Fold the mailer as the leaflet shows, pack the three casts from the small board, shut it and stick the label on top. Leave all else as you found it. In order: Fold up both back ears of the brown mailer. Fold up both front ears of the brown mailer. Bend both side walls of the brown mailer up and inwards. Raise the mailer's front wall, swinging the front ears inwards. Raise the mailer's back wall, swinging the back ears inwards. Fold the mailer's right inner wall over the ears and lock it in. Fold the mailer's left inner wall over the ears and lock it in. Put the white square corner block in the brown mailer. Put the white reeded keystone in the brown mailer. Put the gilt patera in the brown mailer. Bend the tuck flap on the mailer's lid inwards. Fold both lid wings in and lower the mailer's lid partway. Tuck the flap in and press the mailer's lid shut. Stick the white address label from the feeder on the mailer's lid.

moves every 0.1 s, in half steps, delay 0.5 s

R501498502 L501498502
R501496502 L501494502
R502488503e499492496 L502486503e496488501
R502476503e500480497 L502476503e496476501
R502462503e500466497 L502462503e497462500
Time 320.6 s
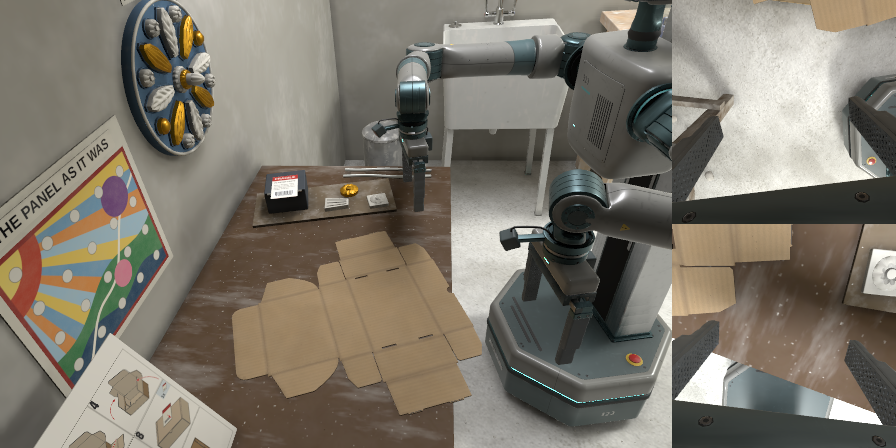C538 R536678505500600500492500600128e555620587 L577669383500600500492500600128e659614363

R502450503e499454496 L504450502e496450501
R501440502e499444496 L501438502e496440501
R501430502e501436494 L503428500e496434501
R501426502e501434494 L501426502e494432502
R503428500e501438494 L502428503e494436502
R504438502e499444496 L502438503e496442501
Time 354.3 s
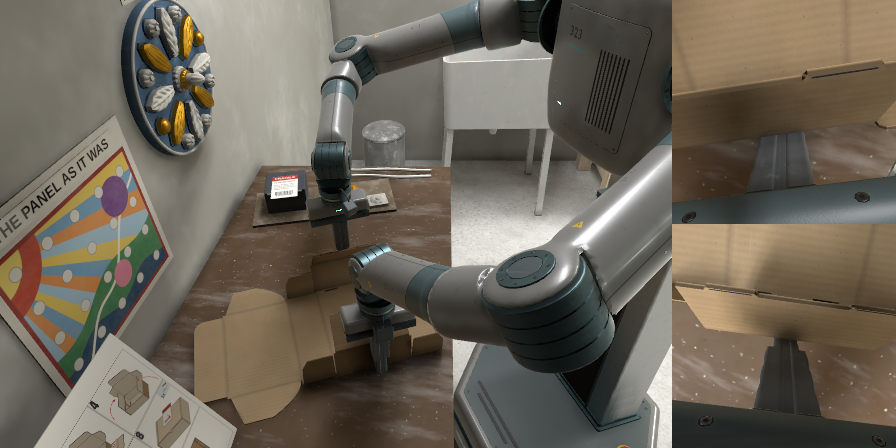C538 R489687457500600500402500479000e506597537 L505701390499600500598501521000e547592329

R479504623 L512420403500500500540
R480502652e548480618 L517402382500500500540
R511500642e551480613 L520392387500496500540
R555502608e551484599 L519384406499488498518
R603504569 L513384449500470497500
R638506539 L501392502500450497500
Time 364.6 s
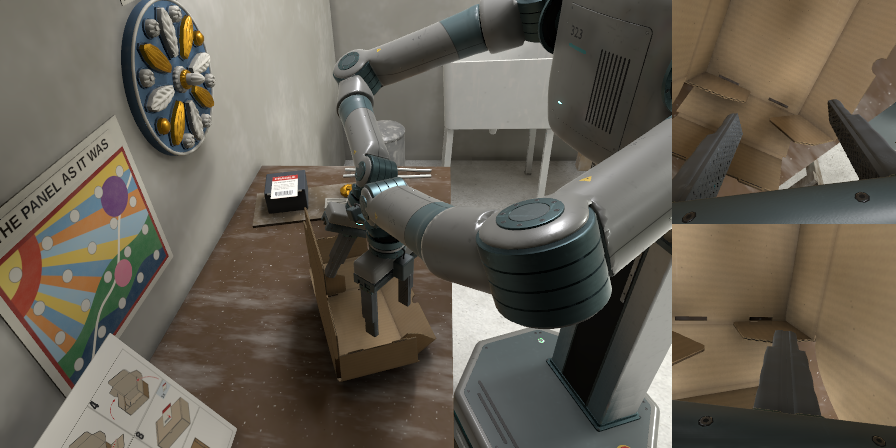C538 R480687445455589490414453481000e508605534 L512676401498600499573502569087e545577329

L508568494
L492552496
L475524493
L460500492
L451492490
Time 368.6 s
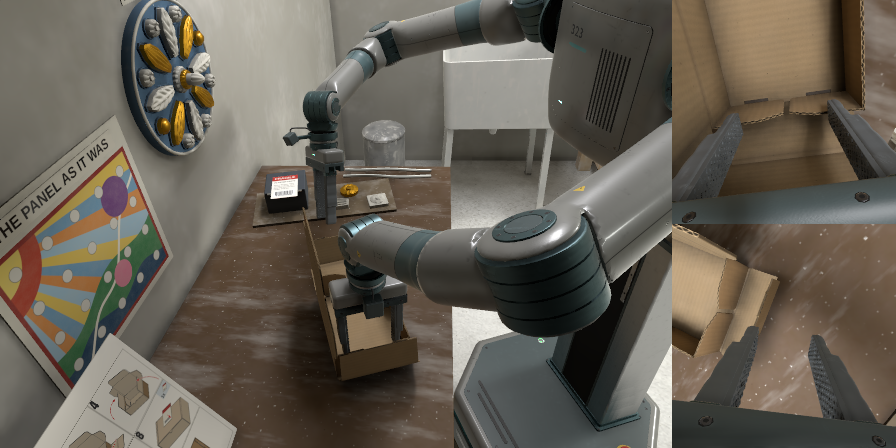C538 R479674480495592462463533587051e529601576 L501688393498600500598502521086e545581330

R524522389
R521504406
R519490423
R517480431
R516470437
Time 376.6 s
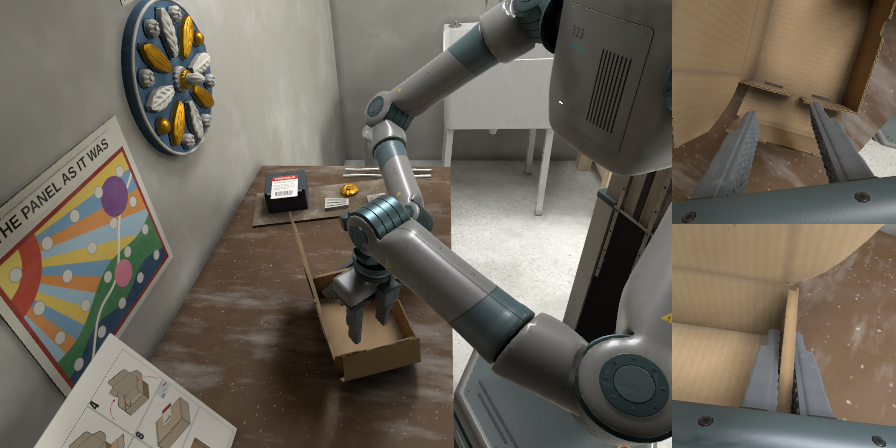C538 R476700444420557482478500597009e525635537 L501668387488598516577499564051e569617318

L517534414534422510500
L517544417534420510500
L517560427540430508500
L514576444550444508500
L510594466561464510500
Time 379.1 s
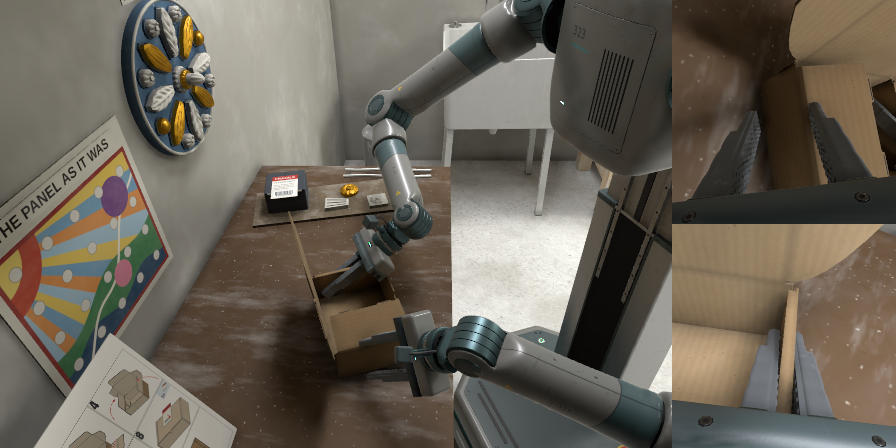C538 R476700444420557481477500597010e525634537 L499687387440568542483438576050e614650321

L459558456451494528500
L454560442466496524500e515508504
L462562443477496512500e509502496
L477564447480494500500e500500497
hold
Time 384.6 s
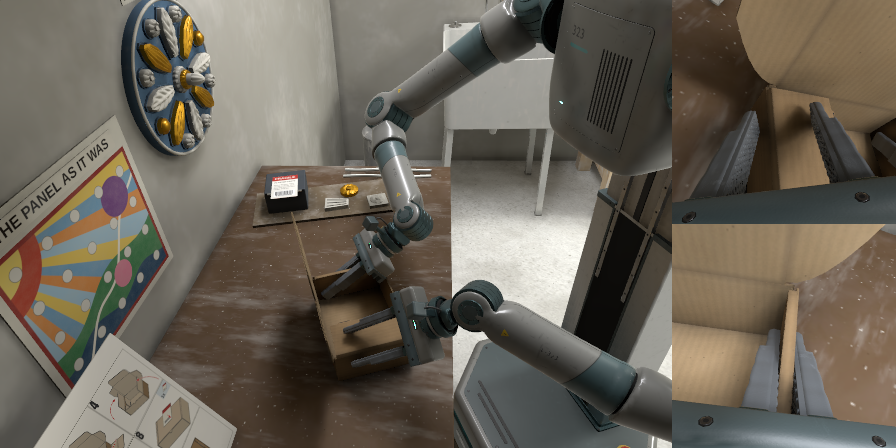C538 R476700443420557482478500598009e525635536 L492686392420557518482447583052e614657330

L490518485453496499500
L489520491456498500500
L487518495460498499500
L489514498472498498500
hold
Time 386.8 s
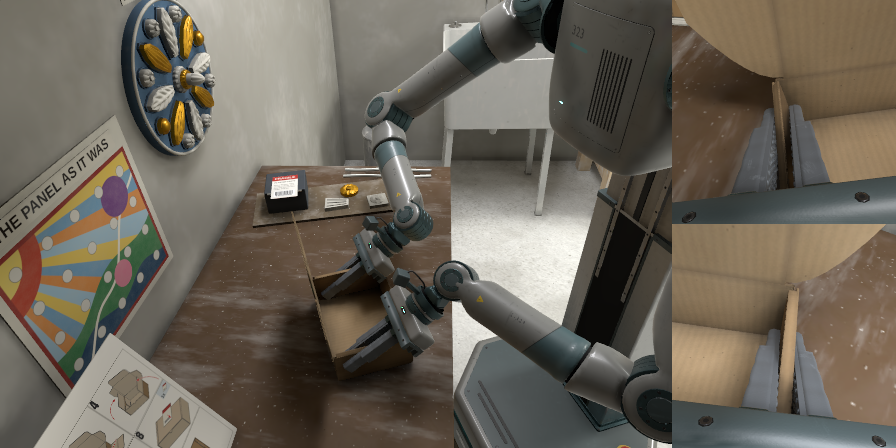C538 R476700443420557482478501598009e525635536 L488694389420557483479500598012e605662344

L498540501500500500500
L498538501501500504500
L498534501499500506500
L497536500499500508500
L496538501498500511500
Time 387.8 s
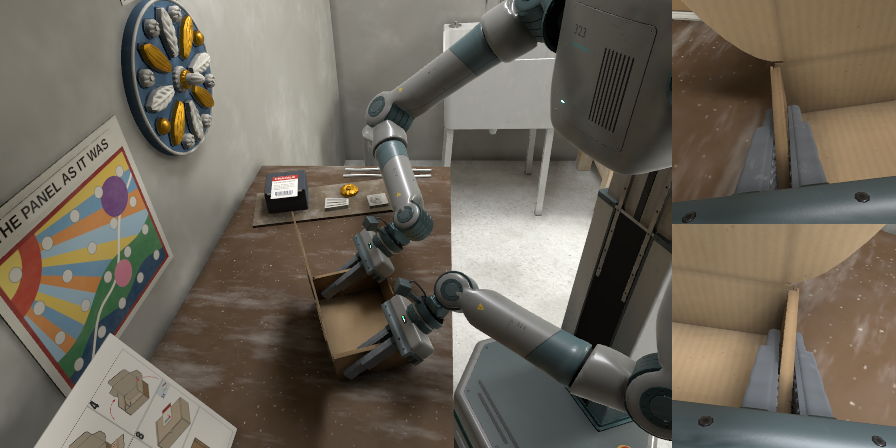C538 R476700443420557482478500598009e525635536 L488699388419556482479500598009e606663345

hold
hold
hold
R500518500498498511527 L497528500497500517526
R499522498497498517500 L497526500499500516500
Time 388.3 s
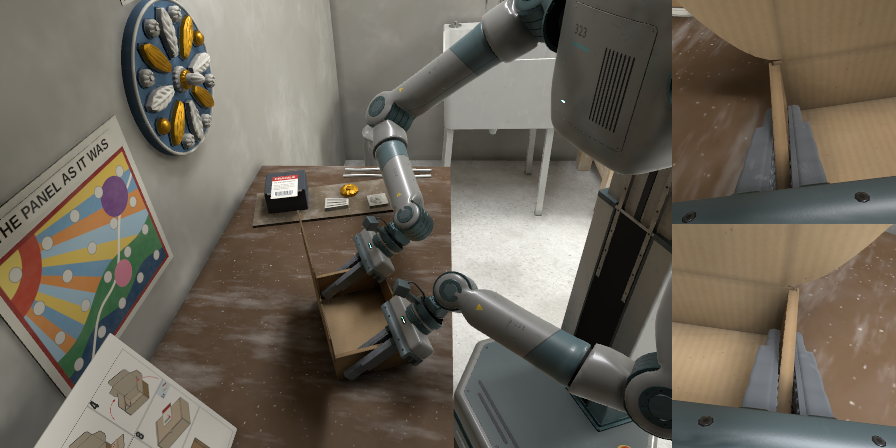C538 R476700443420557482479500598009e525635535 L488700389420557482479501598009e606663345

R498526497
hold
R502514503500500507500 L499512496498496511500
R505500504503502500500 L503500498500496503500
R503488505503502500500 L503488498500496503500e500500497
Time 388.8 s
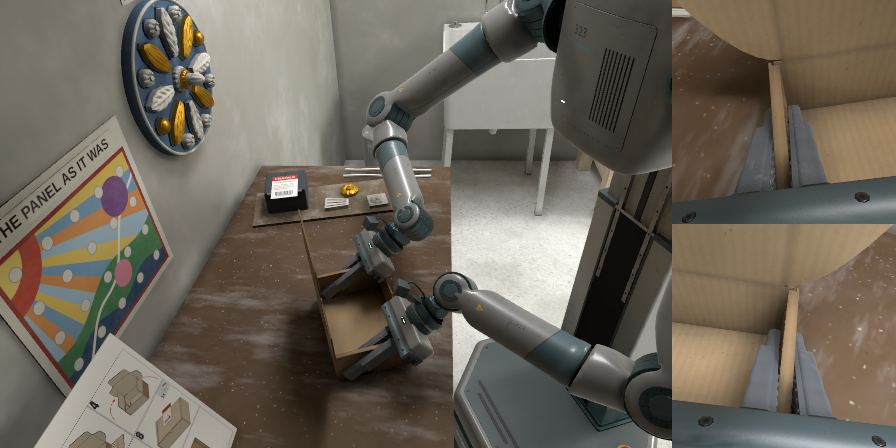C538 R476700444420557482479500598009e525635535 L488700389419557482479501598009e606663345

R505470504501502502500e492490503 L503470498500498503500e497496495
R519440506503502488500e477462509 L517438503502498489500e474482487
R537412510507500468500e459434515 L537410508506500467500e444468483
R552398522510500451500e452416522 L550394504507506451500
R561402537510500446500e456412531 L553398499506516447500
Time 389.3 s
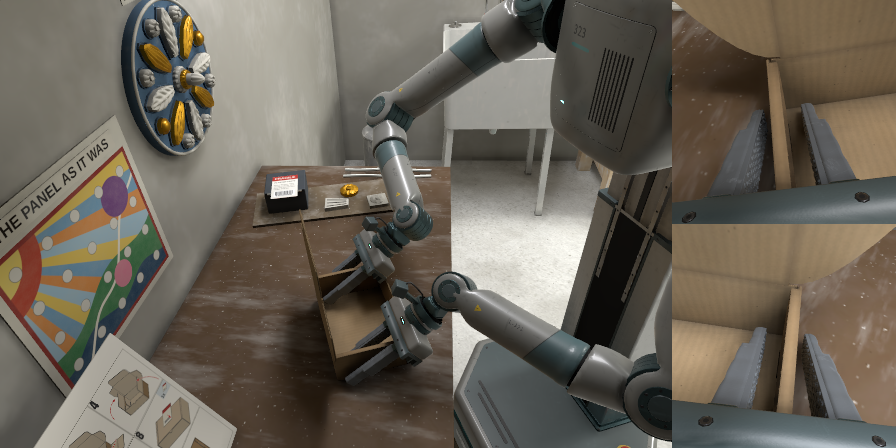C538 R476700443421558481477501597036e525635536 L488701389421559484480500598035e605663344

R566420568509500454500e479422560 L546416492500536456500
R570438602507500465500e505434590 L538436485496556466500
R573454630507502475500e528442618 L532452480491570477500
R575464646505502479500e547444631 L530458474492576481500
R574470649503502480500e559438637 L530462469490580483500
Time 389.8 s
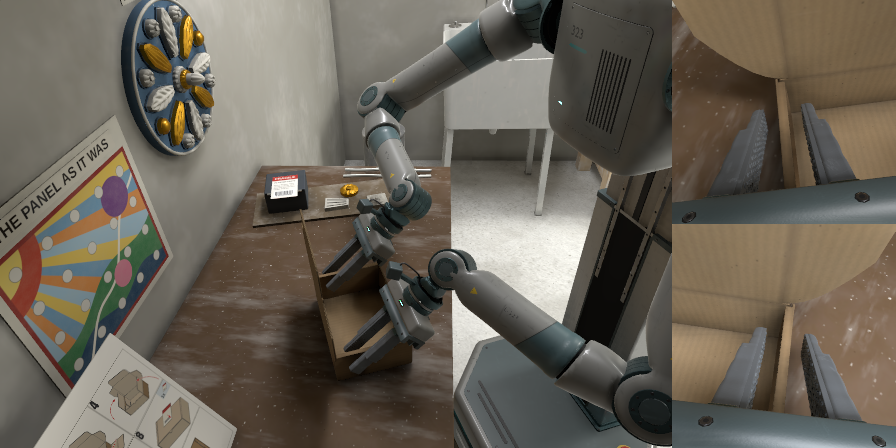C538 R480689445430569485479500598036e520627538 L492689389430570484478500598035e599659342

R572472653503502480500 L527464466491580484500
R569476652503504480500 L528464463491580484500
R564482656505504479500 L528464463491578484500
R560490656505504477500 L529462462491578484500
R552496659506504474500 L531462461491578484500
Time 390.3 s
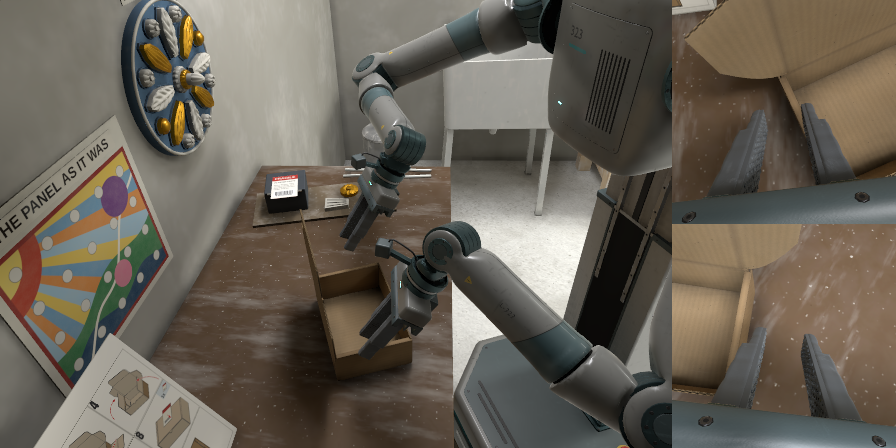C538 R493677464448585489479500598036e520613555 L499677386446584503513505599035e592646326

R545504660505504472500 L531462461491578484500
R539510661505504469500 L531464458491578484500
R536514664505506469500 L531464458491578484500
R530514656506506471500 L530466459492574486500
R523508614505504479500 L522474469495554489500
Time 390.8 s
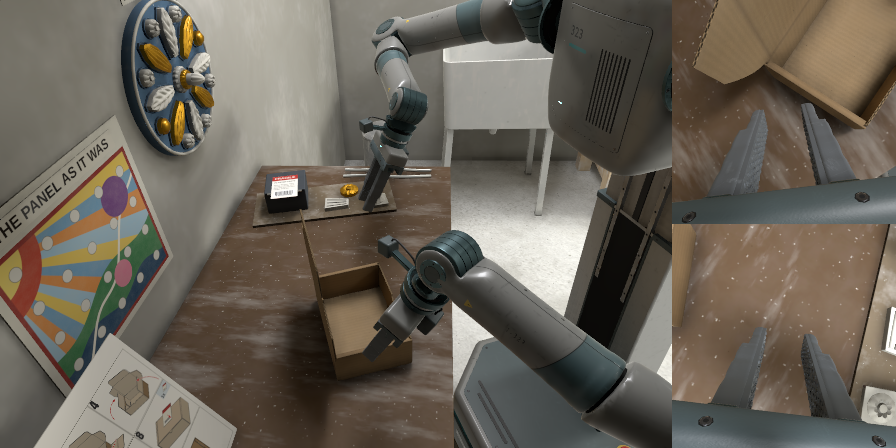C538 R505672494459591492481500598036e537599583 L504670379463590522563507577035e592628310

R514504564502502489500
L507494493
hold
hold
hold
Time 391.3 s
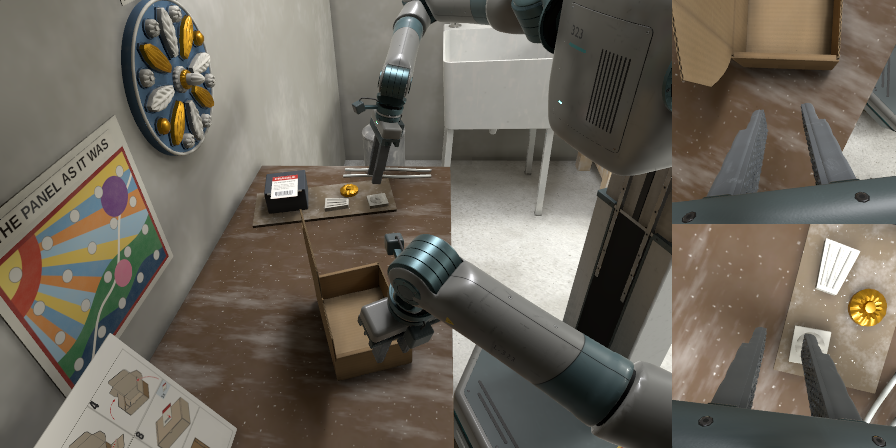C538 R512674526478597496484500599036e560582603 L510663371487595530594502534035e588616304

hold
hold
L503498498
hold
hold
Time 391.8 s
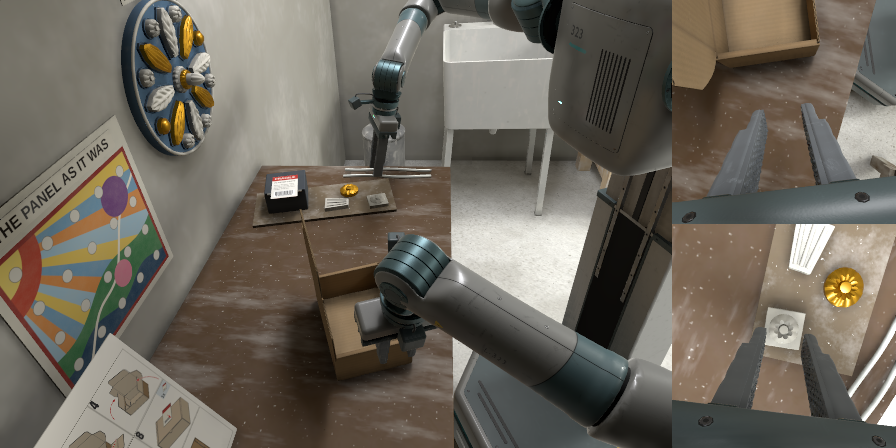C538 R514675534483598497485500599036e565579605 L511661369494595530598500522035e586613303

R500544500500502500540 L503498498
R501590502500502500540
R501624502500502500524e462548478
R501624502500502500500
R501598502
R503570500
R506542501
R503524498
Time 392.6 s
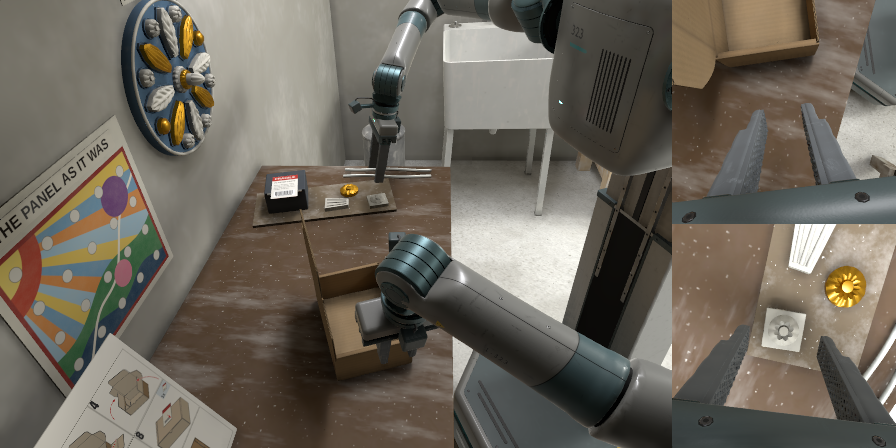C538 R514680534483598497486500599076e563581604 L512661368493595530598500522035e586613303

R504512499
hold
hold
hold
hold
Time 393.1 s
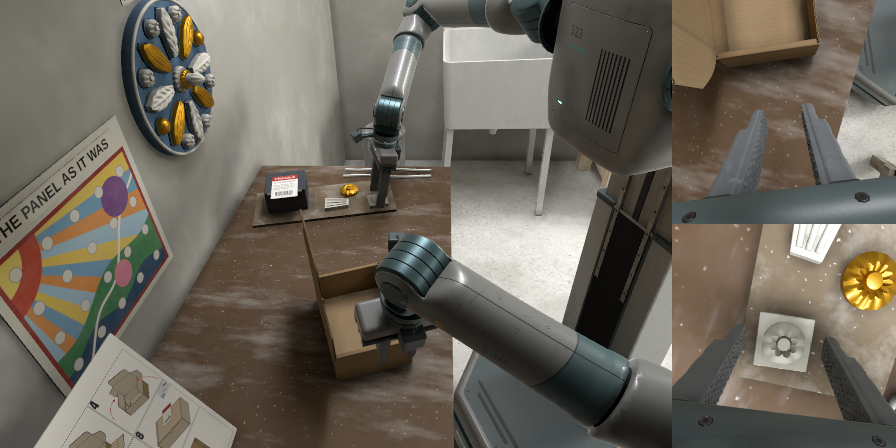C538 R513700534483599497487500599078e558589601 L511661368493595530598500522035e586613303

R502498499500500500468
hold
hold
hold
R500476500
R500438500
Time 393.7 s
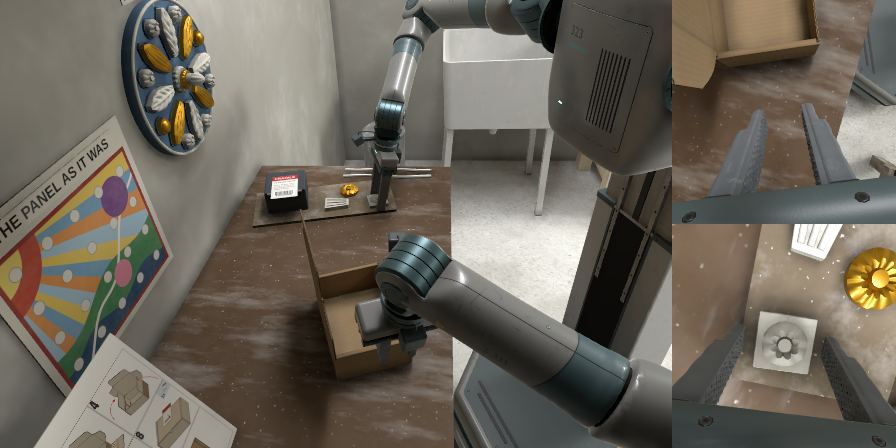C538 R514701534483598498487500599078e558590600 L512661368493595530598500522035e586613303

R500398500
R504376499
R505374489
R502388472
R499414440
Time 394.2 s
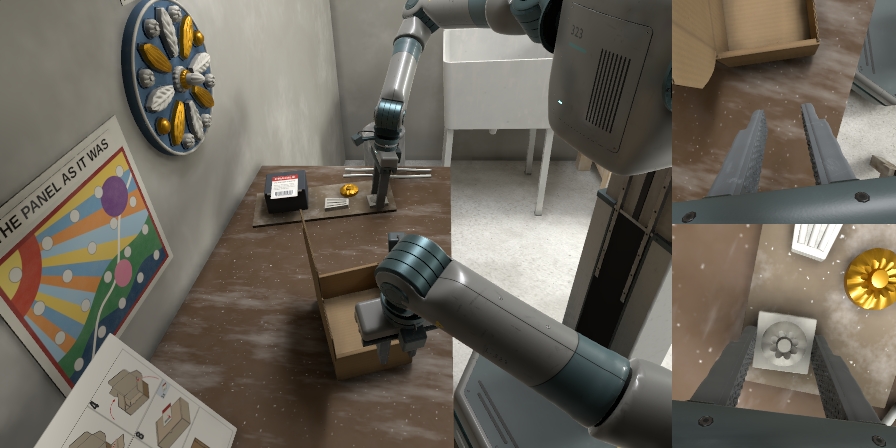C538 R514700534483599498487500599055e558589600 L511661368493595530598500522035e586613303

R496444397502498499500e419528459
R494468364502496499500
R494482347
R492490341500496500500
R493492338498496501500
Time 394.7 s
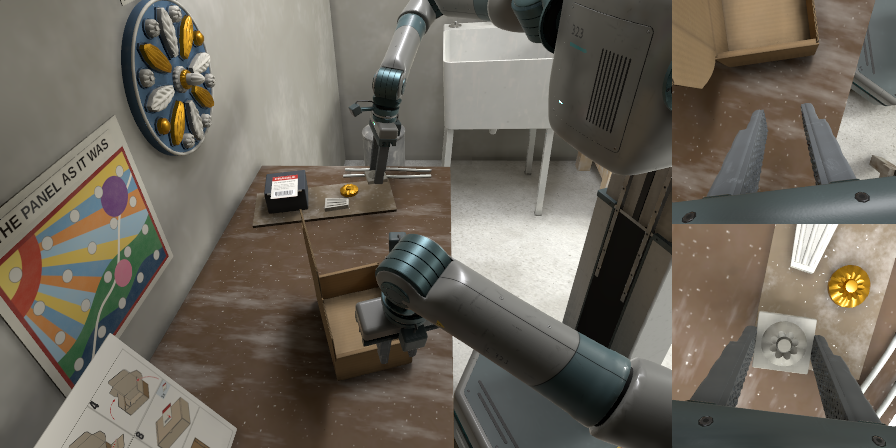C538 R514678532483598497487500599055e563581604 L512661368493595530598500522035e586613303

R490494338498496501500
R487496337498496501500e379554358
R481498339
R477502340500496500500
R473504342
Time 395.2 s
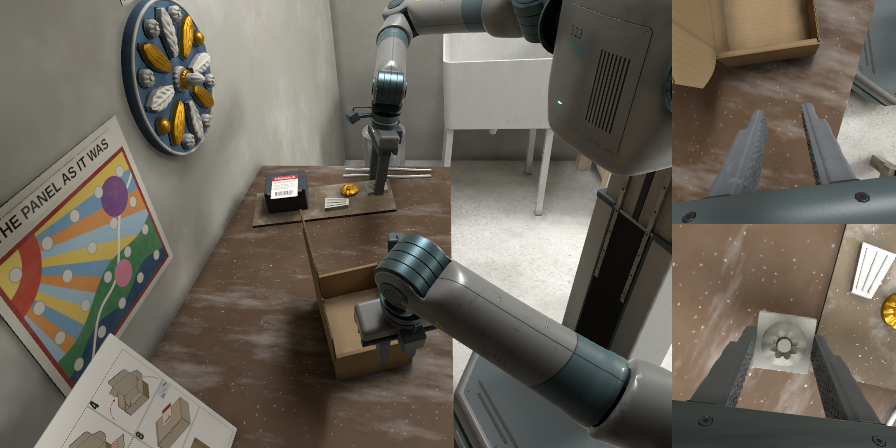C538 R512672509483599498485499599055e543590591 L511661368494595530598500522035e586613303

R471508342498496501500
R467510344e439528342
R464512344
R460512344498498501500
R460514344498496501500
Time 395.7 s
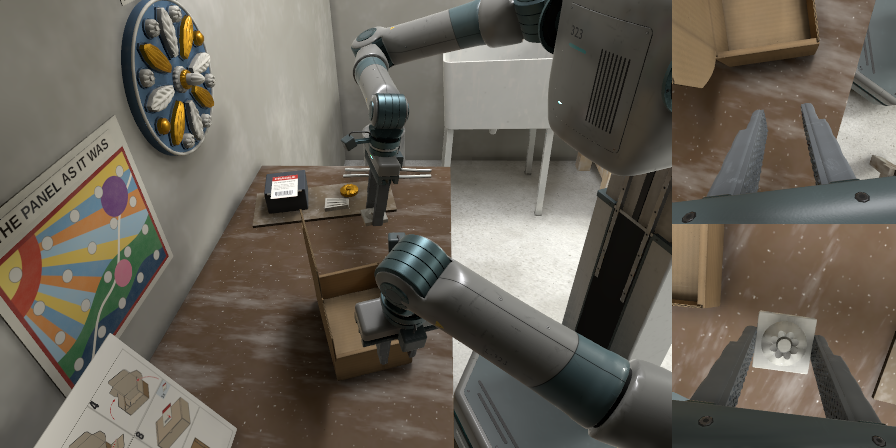C538 R508672474483599497483500598055e520601564 L511661368493595530598500522035e586613303

R458514345
R458514345e486508346
R457514347500498503500e493502345
R457514347500496503500e500496345
R465512372
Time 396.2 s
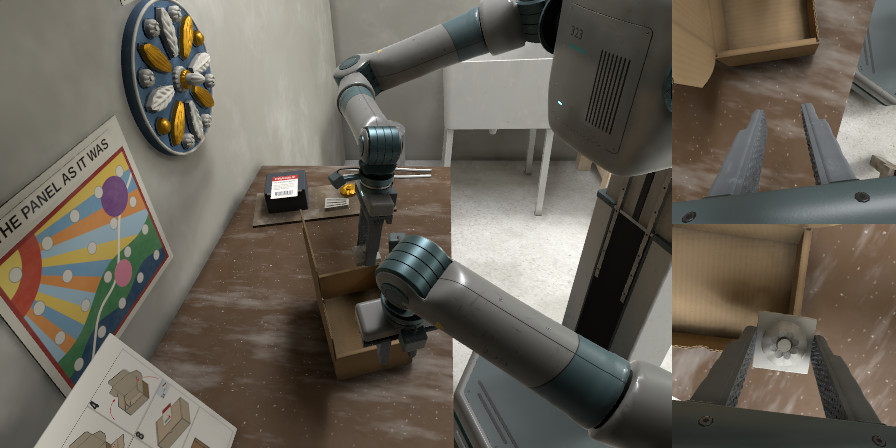C538 R501675443484599497481500598055e508607532 L512661368493595530598500522035e586613303

R478506417
R489502464
hold
hold
hold
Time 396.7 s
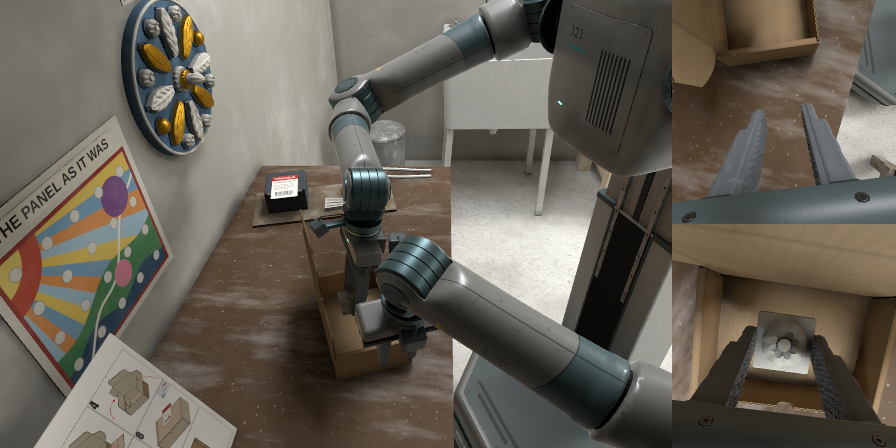C538 R493678412484599498479499598055e505609501 L512661368493595530598500522035e586613303

hold
hold
hold
R501498504
hold
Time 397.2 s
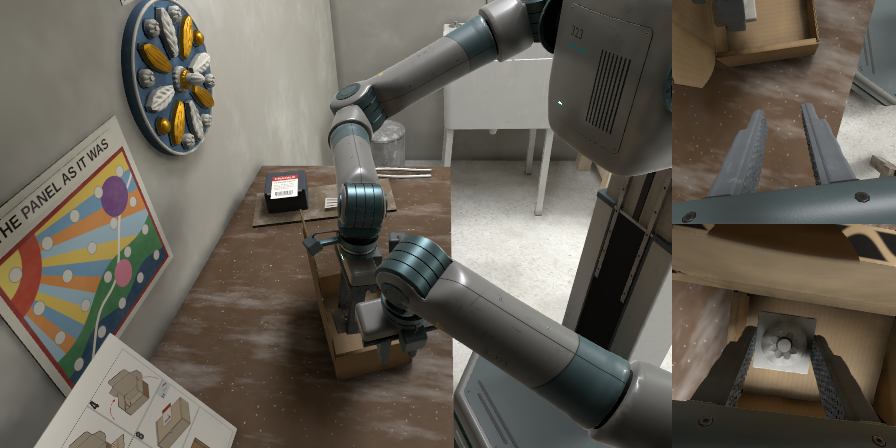C538 R491679404483598497478500598055e506608491 L512661368493595530598500522035e586613303

hold
hold
R494534502
R488572501499502498500
R490606503
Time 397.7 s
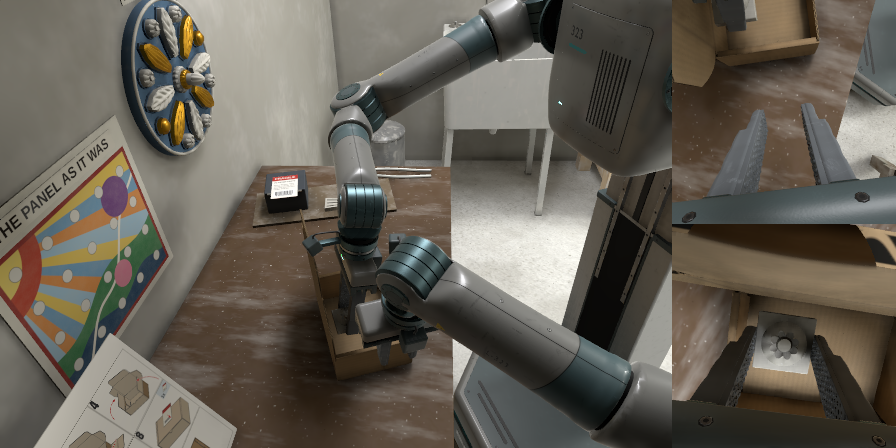C538 R491679404483598497478499598055e506608491 L512661368493595530598500522035e586613303

R494612502e526554491
R500592503
R502568503
R501540502
R501526502
hold
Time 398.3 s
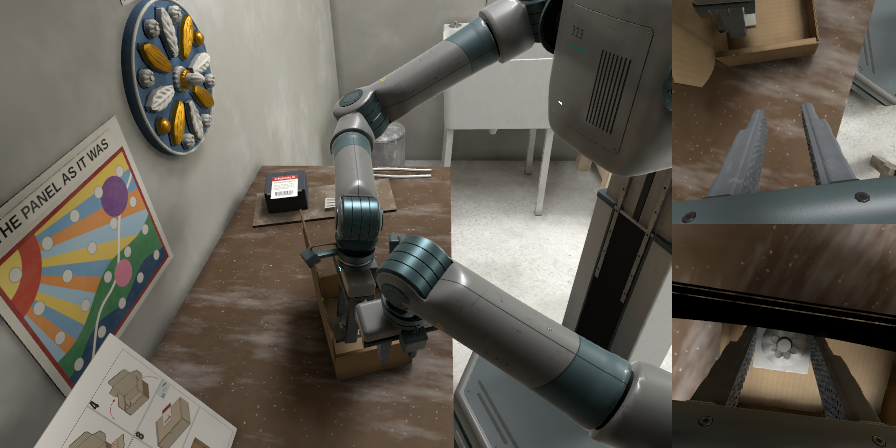C538 R489688404484599497479500598055e508613491 L512661368493595530598500522035e586613303

hold
hold
R502498503
hold
hold
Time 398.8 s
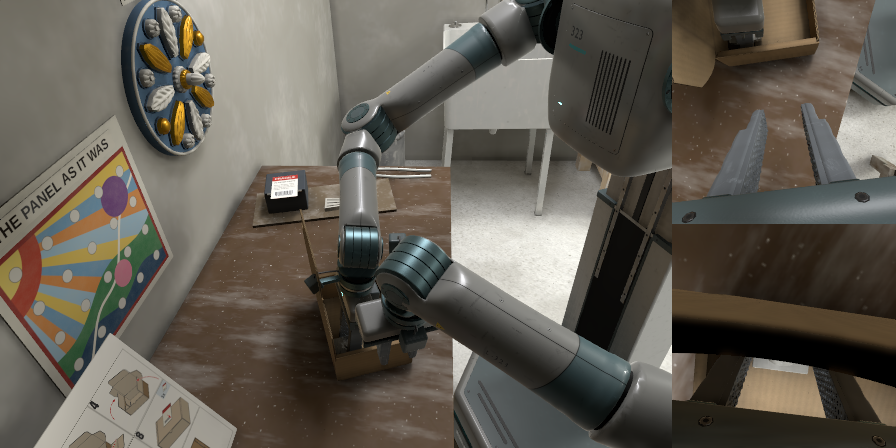C538 R489702404484599497479500598055e511620489 L512661368493595530598500522035e586613303

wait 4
R501498504498500501511
hold
hold
hold
R504474502
R510434503
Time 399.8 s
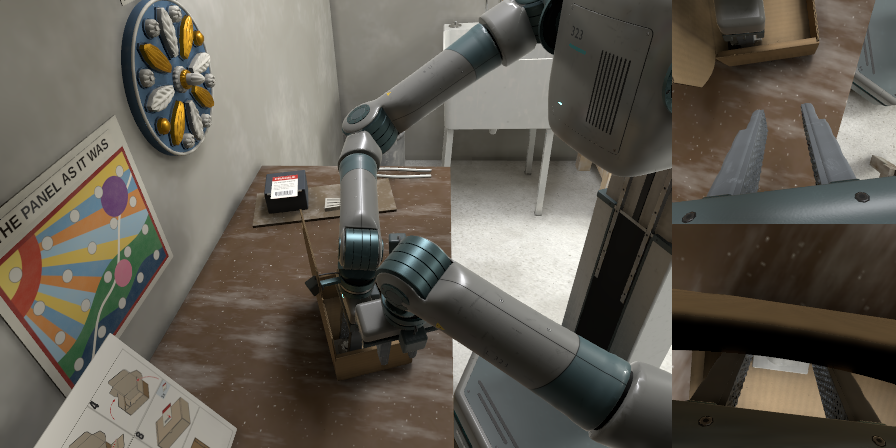C538 R489703404484599496479500598055e511620490 L512661368493595530598500522035e586613303

R512394506e474450511
R514374510e469438512
R516380530
R516400560502502499500
R513428601502504499500
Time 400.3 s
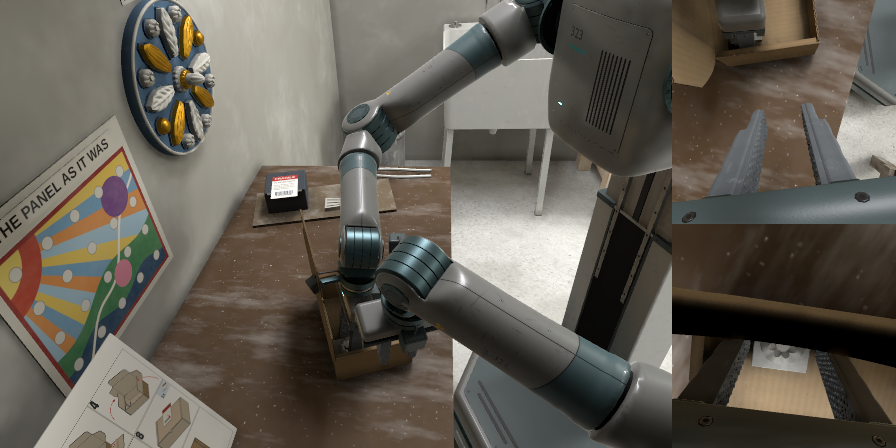C538 R489701404483598496479501598066e511620490 L512661368493595530598500522035e586613303

R513454636502506499500
R512470658502506499500e500484648
R512480671502506499500e509484658
R513482673500506500500e519478664
R512484676500506500500
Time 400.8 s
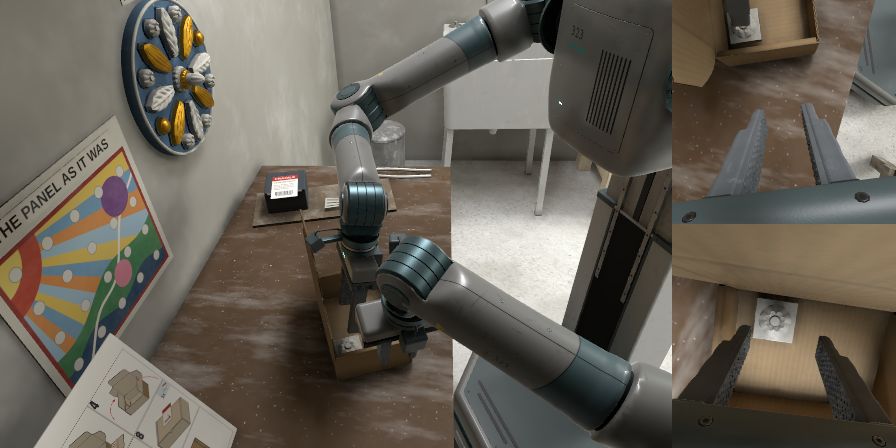C538 R492680409483598496479501598066e506610496 L512661368493595530598500522035e586613303

R511486674502508499500
R508488676502508499500
R504492674502508499500
R499494675502508499500
R493496672502508499500e579460648
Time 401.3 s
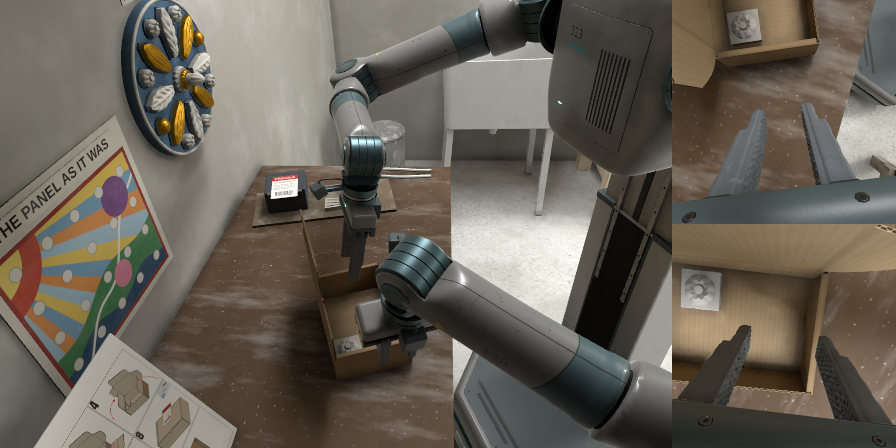C538 R493674440482598496483501599066e505606524 L512661368493595530598500522035e586613303

R487498671502508499500e584454639
R482502670500510500500e589450628
R478506668500510500500
R473508669500510500500
R470510669500510500500
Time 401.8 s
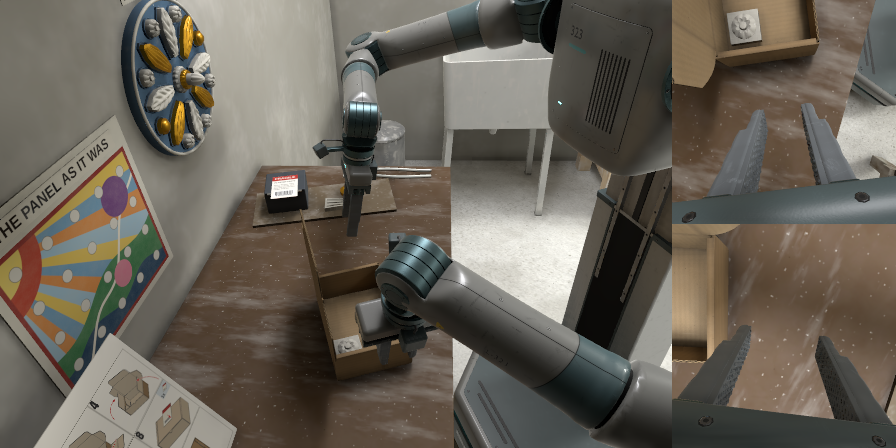C538 R494672474482598497488500599066e516602557 L512661368493595530598500522035e587613303

R466510669501510502500
R466512669501512502500
R471508641
R482504592
hold
